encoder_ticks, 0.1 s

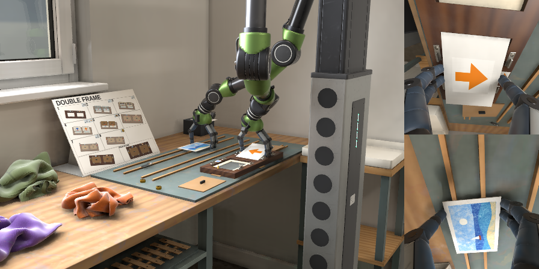R joints -12 10 55 -18 -27 -155, 542 -137 25, 0 0 -100, -100 0 0, 96, tips 0 -55 145, 12 58 146, -12 58 146. L joints -69 -12 84 -42 -53 -86, 243 -77 48, -1 -21 -98, 100 0 -1, 97, tips 0 58 145, 12 -56 146, -12 -56 147. Torso joints 825. Base. Camera -673 1575 508, 57 -80 -21, -82 -58 0
1909,2164,2678,1848,1736,288,96,0,-55,145,12,58,146,-12,58,146,1259,1907,3000,1572,1441,1068,97,0,58,145,12,-56,146,-12,-56,147,825,0,0,2048

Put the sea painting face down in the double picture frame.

1909,2163,2678,1844,1740,290,81,0,-46,146,12,48,147,-12,49,147,1258,1905,3002,1569,1441,1070,100,0,60,145,12,-59,146,-12,-59,147,825,0,0,2048
